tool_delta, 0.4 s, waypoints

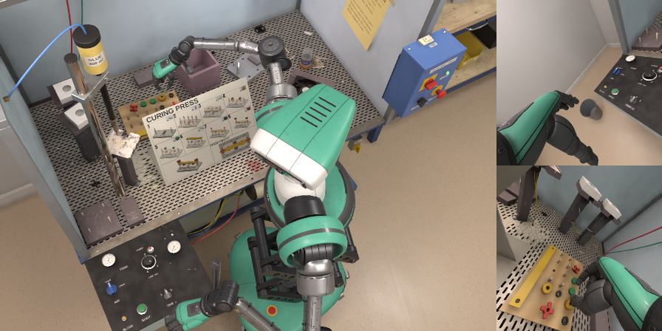R -276 1608 1328, -4 100 -1, -95 -4 -30, 9, tips 15 30 124, 15 64 125, 7 43 74, -10 40 66, -21 39 59. L -112 1503 396, 0 100 0, 99 0 17, 96, tips 15 12 123, 21 -106 124, 4 -106 125, -13 -107 122, -28 -104 102. Base. Camera 1758, 3 86 52, 100 -4 0

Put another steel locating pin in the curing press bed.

R549611583499501480500t500500500i500500499m500500499r500500500l500500499 L500500500 B500500500
